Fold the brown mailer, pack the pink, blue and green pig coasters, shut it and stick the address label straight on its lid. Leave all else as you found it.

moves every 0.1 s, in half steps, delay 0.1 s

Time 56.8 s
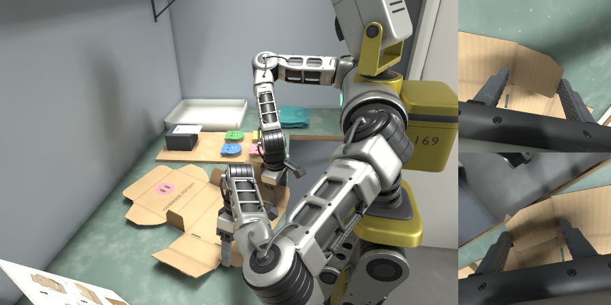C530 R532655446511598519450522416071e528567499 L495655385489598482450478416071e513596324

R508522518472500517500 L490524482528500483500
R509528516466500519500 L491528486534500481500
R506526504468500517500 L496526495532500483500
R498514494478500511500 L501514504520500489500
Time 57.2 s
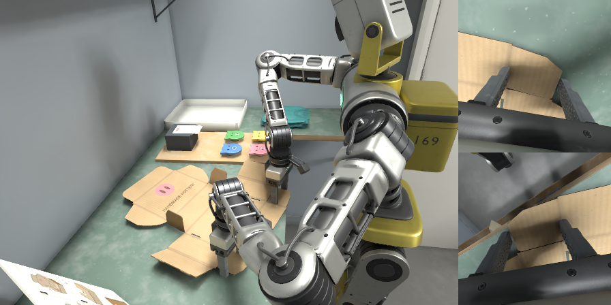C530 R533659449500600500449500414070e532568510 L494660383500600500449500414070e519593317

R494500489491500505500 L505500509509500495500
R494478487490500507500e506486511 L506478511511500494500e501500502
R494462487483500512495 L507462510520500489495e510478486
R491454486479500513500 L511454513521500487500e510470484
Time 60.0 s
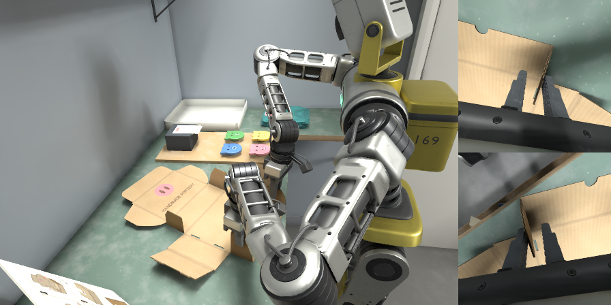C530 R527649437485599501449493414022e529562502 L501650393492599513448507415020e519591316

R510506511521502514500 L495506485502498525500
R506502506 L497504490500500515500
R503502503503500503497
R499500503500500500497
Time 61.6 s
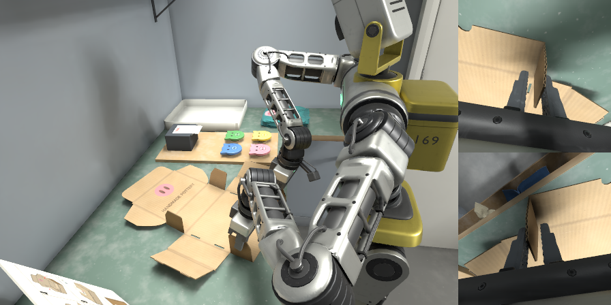C530 R529651439478597513449499414019e526561493 L500651391478597513449500414020e523589313

hold
hold
R500500500500500500491 L500500500500500500490
hold
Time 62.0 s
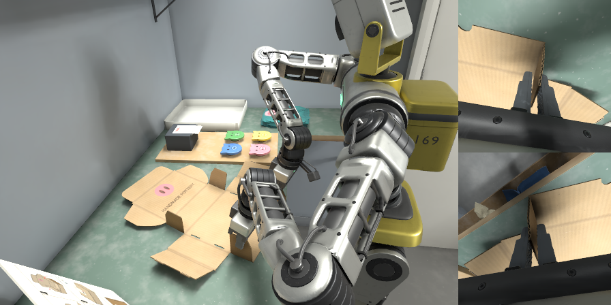C530 R529651439478597513449500414002e526561493 L500651391478597513449499414003e523589313

R499500498 L503500501
hold
R496498501496500493500 L497500503498500492500
R487494506489500480500 L488496508489500480500
R480492511483500472500e518496563 L482494514484500469500
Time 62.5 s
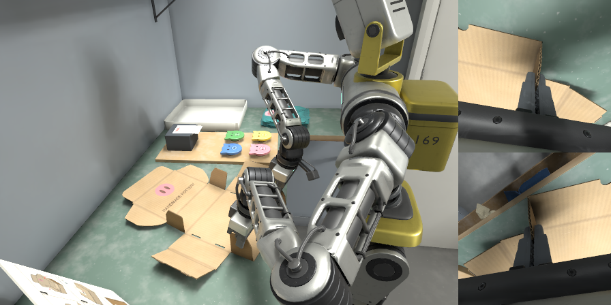C530 R529650440482598512449501414002e527561494 L499650391481598511449500414002e522590314

R479492513479500467500 L480494515483500466500
R479494513479500467500 L480494515483500466500
R478496511479500467500 L480496515481500466500
R476498512479502467500 L478496516481500466500
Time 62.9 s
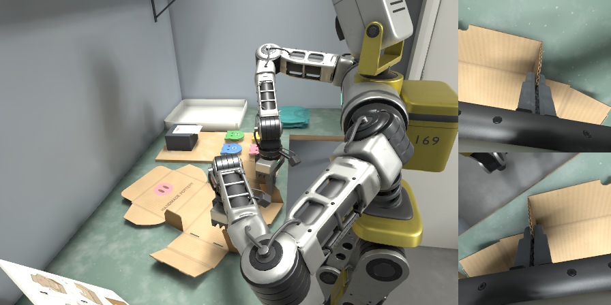C530 R525648442505600498449501414002e531562507 L495649394505600497449500414002e512594324

R477500514479502467500 L478498516483500466500
R477502514479500469500 L478500516483500466500e459500563
R477504514481500468500 L478502517483500468500e459488563
R477506514481500468500 L478502517483500468500e461482567
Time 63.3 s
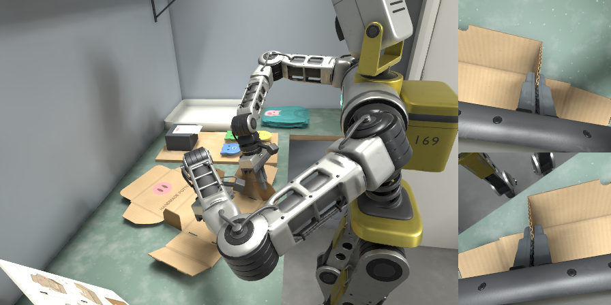C530 R520647445529594483449500414002e534569515 L491648397529594482448499415002e503596338

R477506514481502468500 L478504516483500468500e466484570
R480508511484502476500 L482504514488498476500e476490556
L492502507494498489500
hold
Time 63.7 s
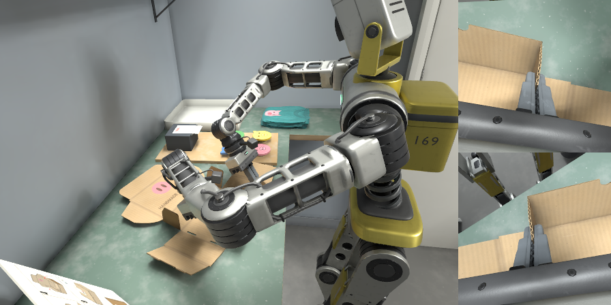C530 R516647448547583472449500414002e535578515 L487648399547583471448499415002e496593352

hold
L499502503
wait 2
R499506498501500502518
R501504497504500505521
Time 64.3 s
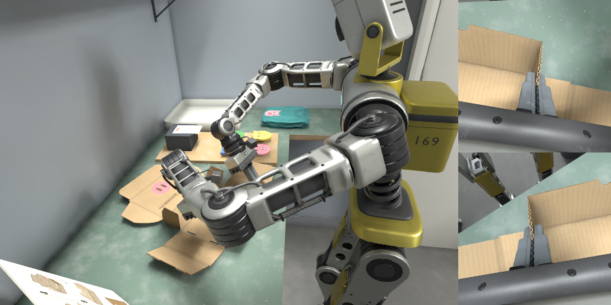C530 R516647448547584472449500414002e535578515 L487648399547584471448499415002e496593353

R509486495514500525500
R513462494526498548503
R514454491531490557500e496396487
R511458490532480555500
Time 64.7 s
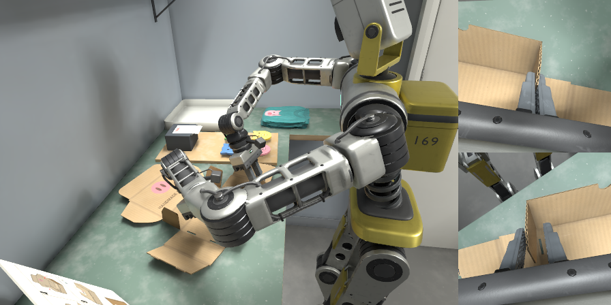C530 R518644447531593481450500414026e535570516 L487648400547584472449500414002e496593353

R510472486529466545500
R509486482526452536500
R508494480526444529500
R508496479527440525500
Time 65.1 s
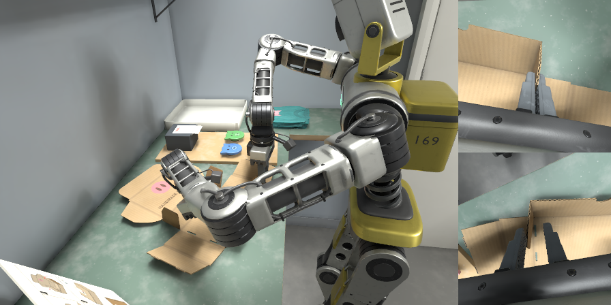C530 R520638444499600505471505404026e532554506 L487648400546584472449500414002e496592353

R508496479526440523500e489470426
R508498479524440522503e493472427
R507504477524440524500
R507508475524440524500
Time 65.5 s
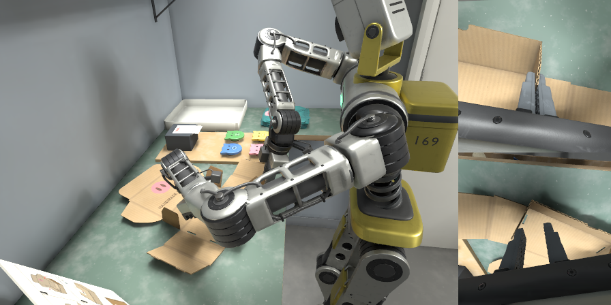C530 R522637440475595519513522403029e529547491 L487648400547584472449500414002e496593353

R507514475526442523500e492506431
R507518475524442524500e487538447
R508520472524440522500e484562463
R507520470524440524500e485566467
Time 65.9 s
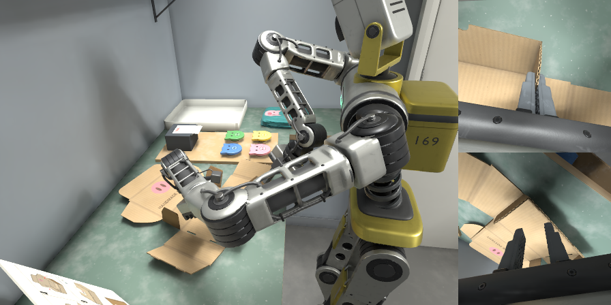C530 R523640434451585519546544423029e527549476 L487648400546584472449500414002e496593353

R509520470524440524500e490570470
R508516474521452519500e494550475
R504508486512474511500e498526486
Re499506496
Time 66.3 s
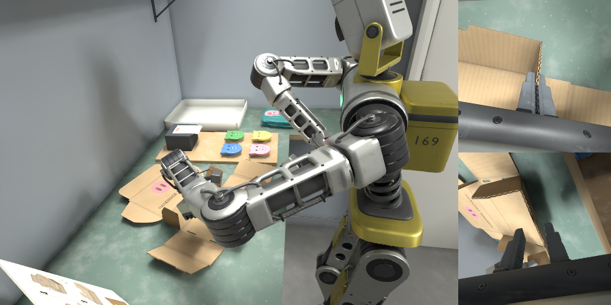C530 R525644428432573508563564456029e525563470 L487648400546584472449500414002e496592352

hold
hold
hold
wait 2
R498500501
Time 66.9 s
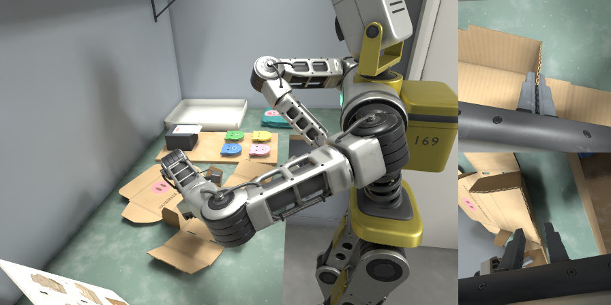C530 R525644428431572507563566459029e525564469 L487648400546584472449500414002e496592352

hold
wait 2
R480518502500496500497e497522522
R461536504501492502500e495548542
R455546504501494502492e496562547 Le502504499
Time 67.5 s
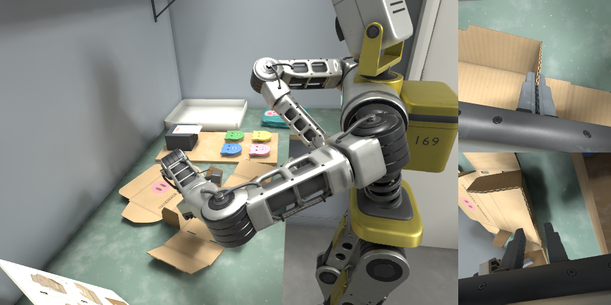C530 R522646428430571506564566460026e525565471 L487648400546584472449500414002e496593352

R459544503e500560544
R473528502e502538527
Re501514510
hold
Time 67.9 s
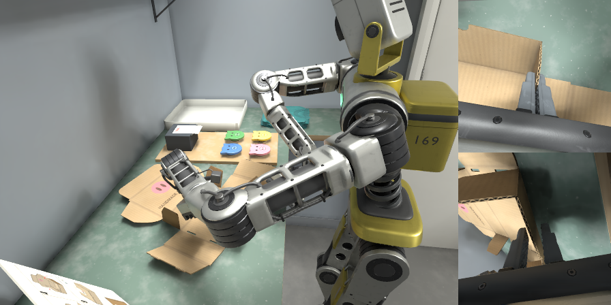C530 R515654429430571505564566462020e524576479 L487648400546584472449500414002e496593352

R500500500500500500490
R500498500
R500500500500500500490
hold
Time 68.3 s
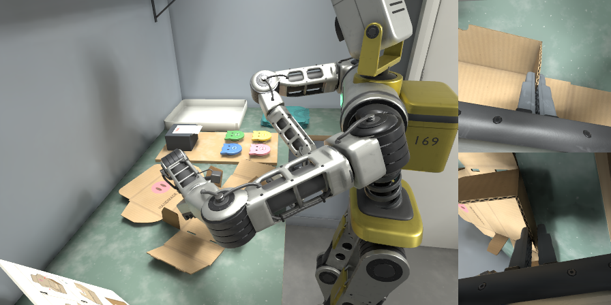C530 R515653429430571505564567462003e524576480 L487648400546584472449500414002e496593353

hold
hold
L502502499500500500520e499494498
L504498501503498503522e499484490
L508478498514498523500e505458450
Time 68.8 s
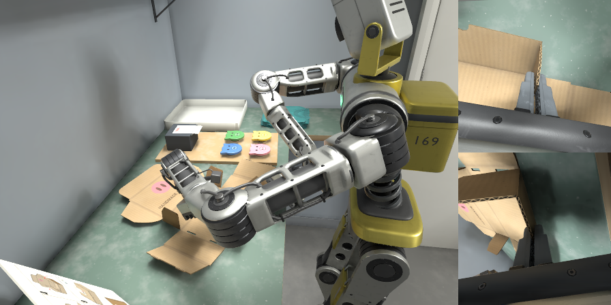C530 R515653429429571505564567462003e524576479 L487648400546584472449500414019e496593352

L509458495525498545500e519448414
L512446492532500555500
R500500500499500496500 L507446496532504553510
R498498501494500489500e502506533 L491462505523526532500
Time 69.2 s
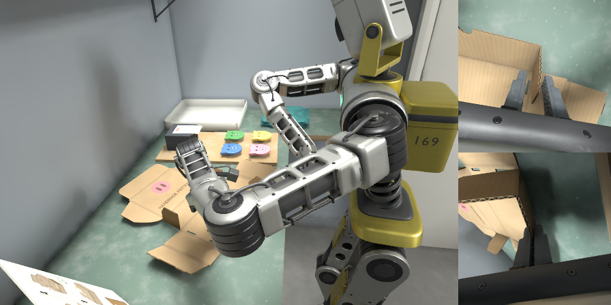C530 R515653429429570506564567462003e524576479 L489641399522597487450500414024e500584338

R495498504489500480500e505510561 L471482516512550511508
R493498504486500477500 L461492521504562501500
R493498504486500477500 L461494521504566501508
R493496504486500477500 L462492520504566501500
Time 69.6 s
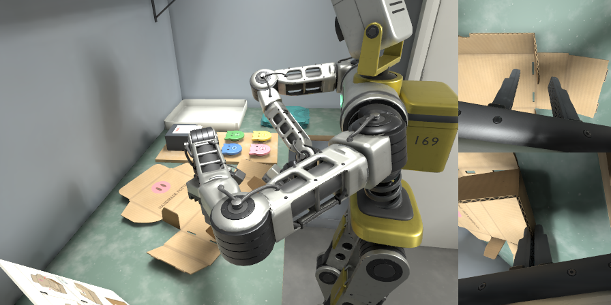C530 R514653429437578501570558459003e525577488 L484635401506600495426501433042e501581334

R493498504486500477500 L462492520503564501508
R491498505486500477500 L461492521503564501500
R491498505486500477500 L460494519504564501509
R491500505486500477500 L460494519505564503500e488492523
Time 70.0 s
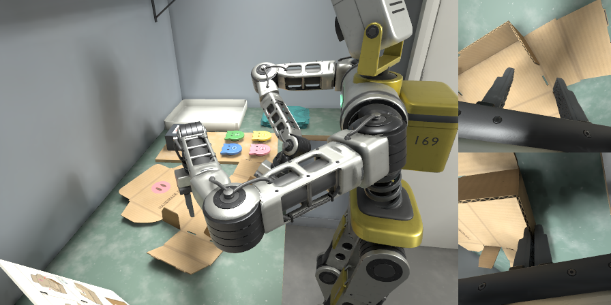C530 R513652430450586493578542454003e527574498 L476634405503600496403502474058e498581339

R493500504486500477500 L462492520505564503508e488488523
R493500504486500477500 L461492523503566501500e489492525
R491502505488500476500 L455496523503564501505e488496529
R491502505488500476500 L441502532503554501500e483496545
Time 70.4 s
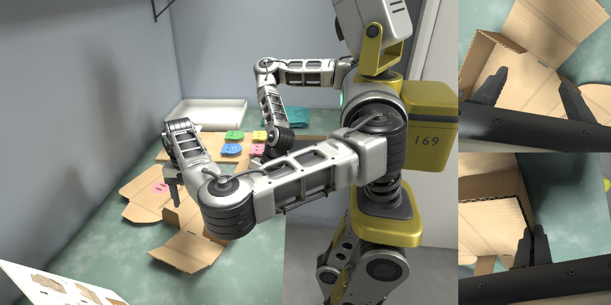C530 R511651431465592484584524451003e530572506 L468632410501600498402502521075e496579345

R491502505487500479500 L427510540503542501500
R490504503487500479500 L427532542503524501500
R492508502488500481500 L440546534
R494508500492500488500 L466536519
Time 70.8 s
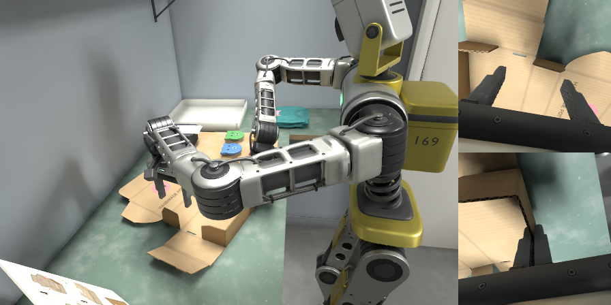C530 R509650432480595476586506450003e532572511 L454635418500600500414500550080e492579357

R497508499 L487516506
hold
hold
L499540496
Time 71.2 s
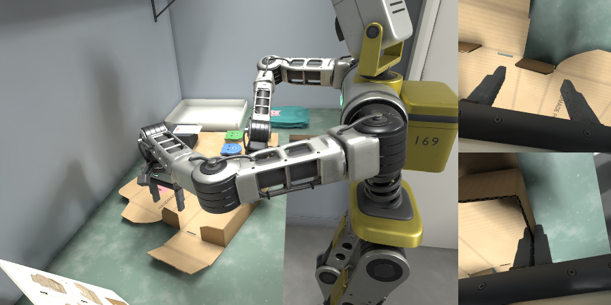C530 R509650432484595473586500449003e533573513 L450639420500600500414500551080e492582362

L502574493
L508560491
L512518492
L516490491
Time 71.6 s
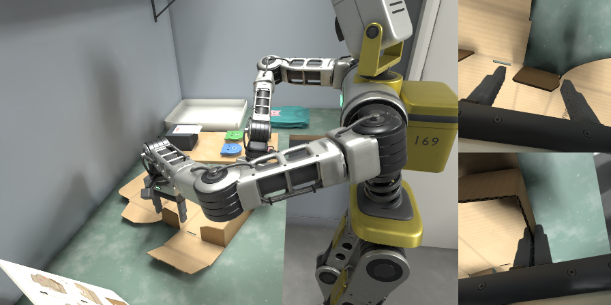C530 R509650432484595473586500449003e533572513 L450650419500600500414500550080e492586361

L521478487
L525472486
L528472483
L532478481e506482467
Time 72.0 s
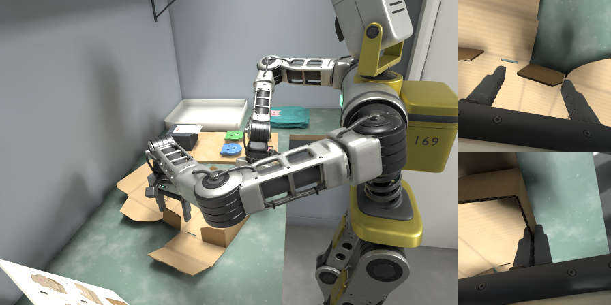C530 R509650432484595472587500450003e533573513 L454645417499600500414499550081e493585356

L536490480
L543498476
L546504473499498496485
L545512475
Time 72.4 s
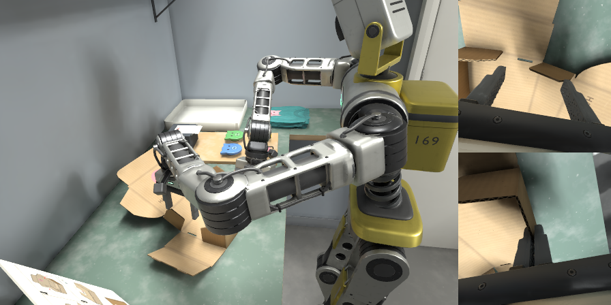C530 R509650432484595472587499450003e533573513 L461641413498600501414498550081e495582348

L537518478496500495473
L528522483
L520520489499500496477
L516526491
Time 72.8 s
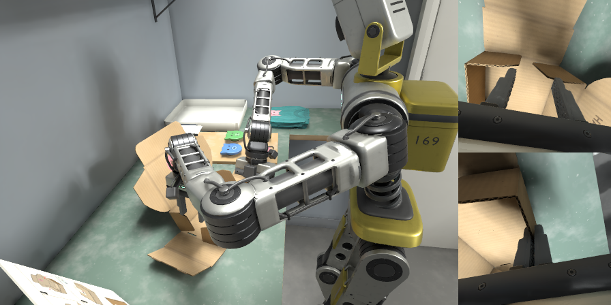C530 R509650432484595472587500450003e533573513 L468642409498600501413498550053e497583342

L512524492499500496488
L510530493
L507530496499500498491
L501530497
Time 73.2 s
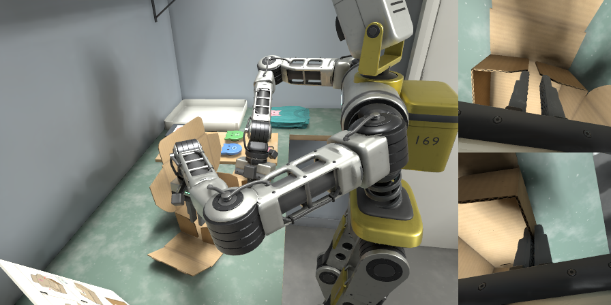C530 R509650432484595472587500450003e533573513 L472645407500600500413500550017e498584340

L497522499
L497522499
hold
hold
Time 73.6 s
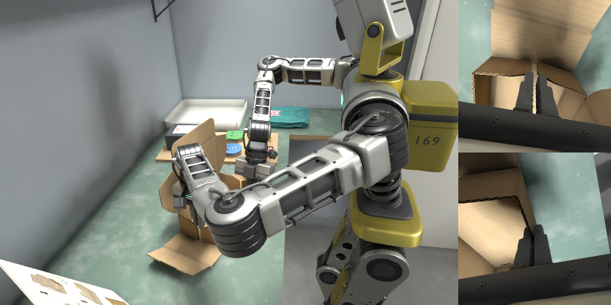C530 R509650432484595472587499450003e533573513 L472648407499600500413499550006e499585340

R503508501502502499522
hold
R500506500
hold
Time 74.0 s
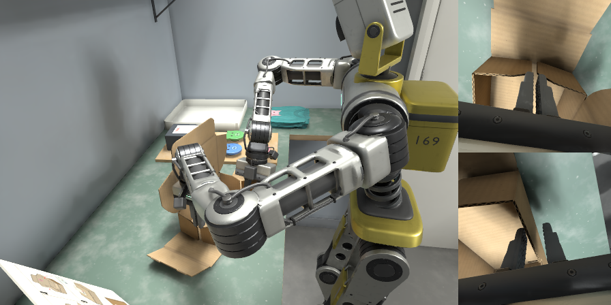C530 R509651432484595472586499449025e533573513 L472648407499600500413499550006e499585340

R500480506
R504440520496502501500
R510424537493514498496
R513438553491536490500e542464560
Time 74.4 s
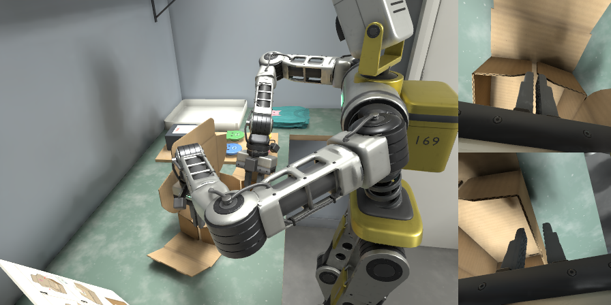C530 R510643435483594471585499448024e535570516 L472648407499600500413499550006e499585340

R513462561488552483496e547476561
R514482563488558481500e551496559
R513494561489560480496e548502552
R513500561491560478500
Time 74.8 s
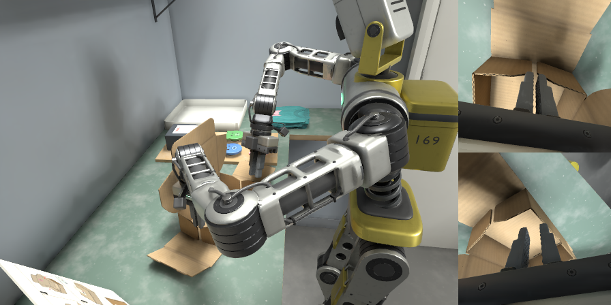C530 R514636447483594469559485421013e545565528 L472648407499600500413499550006e499585340

R511496561489560480497
R513496561489560480500
R513496559489560480500
R513498559489562478500
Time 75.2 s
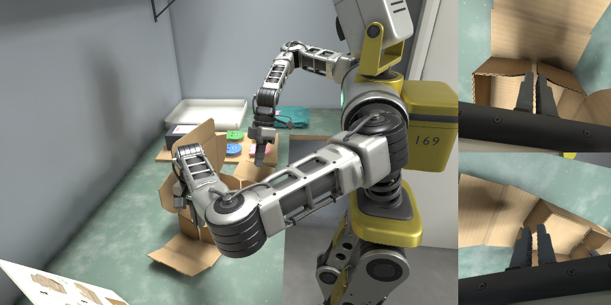C530 R517635460483594470516472405009e556566539 L472648407499600500413499550006e499585340

R513498561489562478497
R512498563491560480500e562500530
R510512570494554481495e558500523
R506536578497542484500
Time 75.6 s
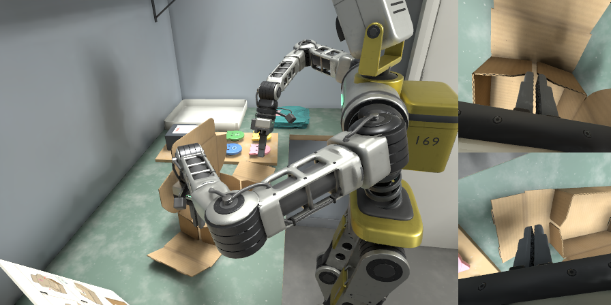C530 R520634474483594470470466411000e570567546 L472648407499600500413499550006e499585340

R504558583502528487500
R500574580508512491500
R496560560507504496500
R497530528503500497500
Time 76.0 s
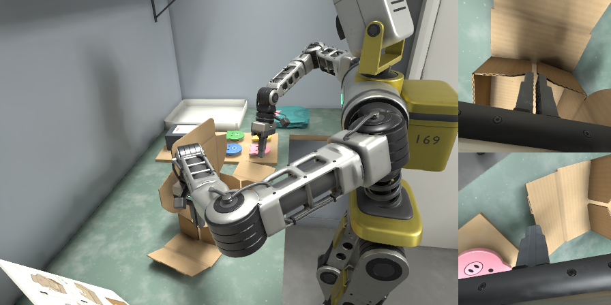C530 R522647490486596475452471417000e580571550 L472648407499600500413499550006e499585340

hold
hold
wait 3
R496502499
hold
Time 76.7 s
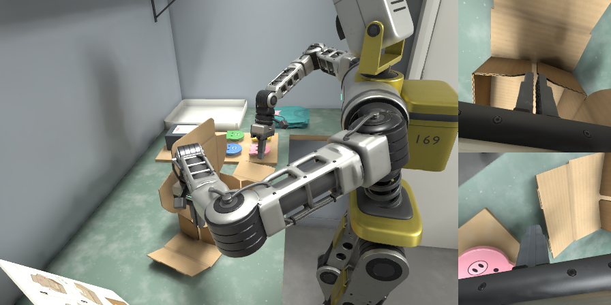C530 R521648492487596475452472417000e581572550 L472648407499600500413499550006e499585340

R496502499
hold
hold
R497546497
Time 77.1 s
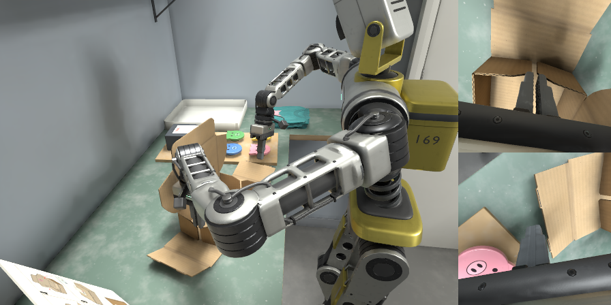C530 R521648492486596475452472417000e580572550 L472648407499600500413499550006e499585340

R495584491498498501500e472530490
R488568475491498505500e477526493
R477522461483500512500
R474484458480500511500
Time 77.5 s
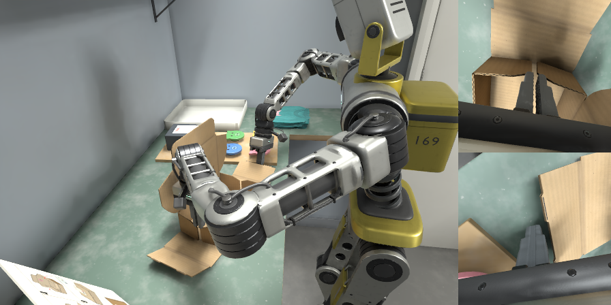C530 R519660489484594471453467418000e576576548 L472648407499600500413499550006e499585340

R476466459485500507500
R478452465493500504500
R481446468
R480436471 L500520500
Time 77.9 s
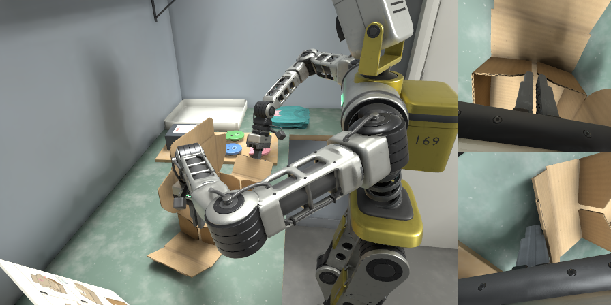C530 R515652481479591463455458421000e575577548 L472648407499600500413499550007e499585340

R478428465500500500514e474468492
R475440462e467470488
R474456458500500500516e458478482
R471472455503500497500
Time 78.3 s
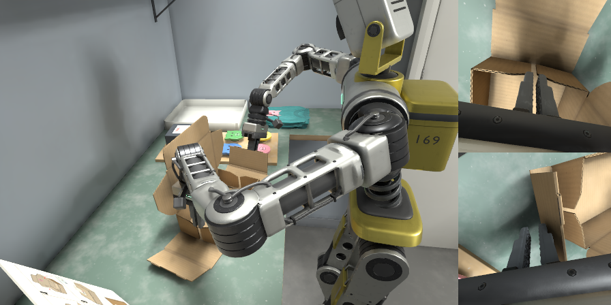C530 R511639474479591463455458421026e570571546 L472648407499600500413499550005e499585340

R470478453508500493517
R470488451510500493500
R469498449510500497514
R466510448510502505500
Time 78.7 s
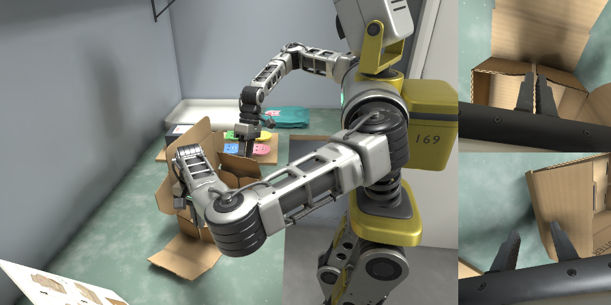C530 R505635463483593468454464419057e557568539 L472648407499600500413499550005e499585340

R464520446508500512508e444494449
R467530456511500520500e454500454
R474536464514500523500
R483540478521502519500
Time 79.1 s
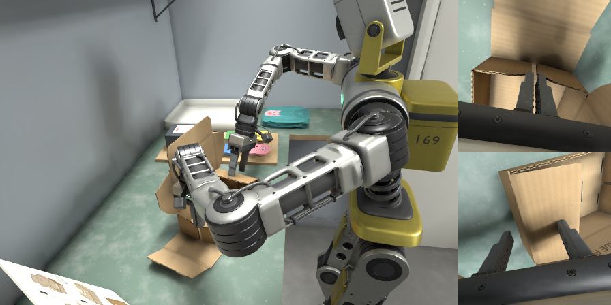C530 R498639454473593476457466416066e545567529 L472648407499600500413499550005e499585340

R487538487528504516497
R492542496534506514500
R498544501533506512488
R500546506533508510500
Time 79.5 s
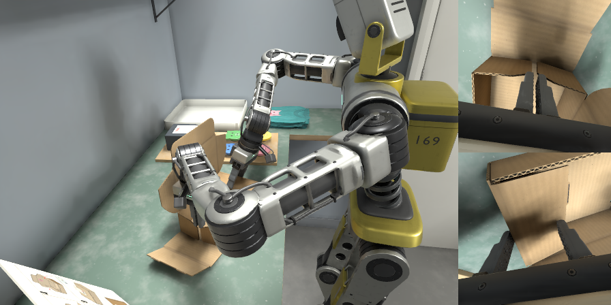C530 R497646452462592498457481412055e537569519 L472648407499600500413499550005e499585340

R502542508532510509490
R506536513532512509500e472514440
R506532511530514507490
R505522515528514503500
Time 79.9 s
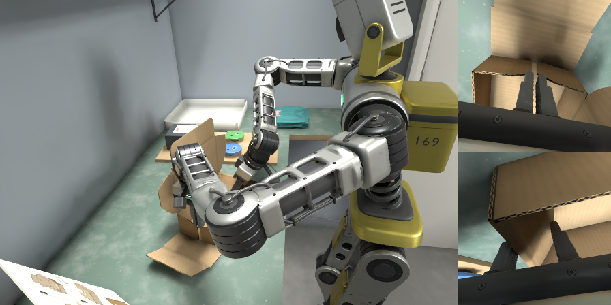C530 R498654454456587523451499413037e530572506 L472648407499600500413499550006e499585340

R506516513523512499490
R507510515519512494500
R507506517516514491490
R508504518514512491490
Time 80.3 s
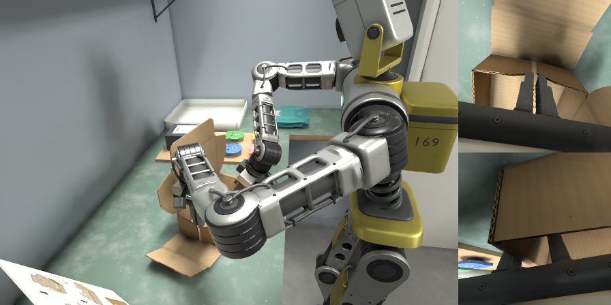C530 R499655455457582538445509417032e527574498 L472648407499600500413499550006e499586340

R506504519512510492490
R506502517510508493490
R503502516508506493490
R502502512508504493490
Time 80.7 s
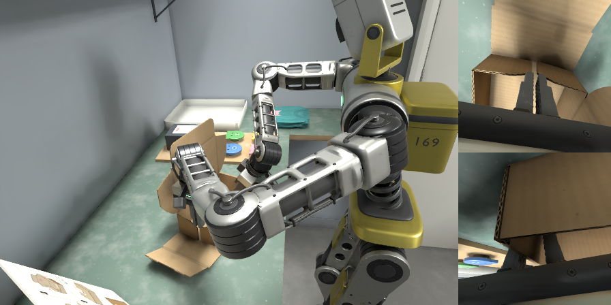C530 R500654457459582541443512419021e527574497 L472648407499600500413499550006e499586340

R501504508506504494500
R498512507503504495500
R500518506501502496500
R500526506501502496494
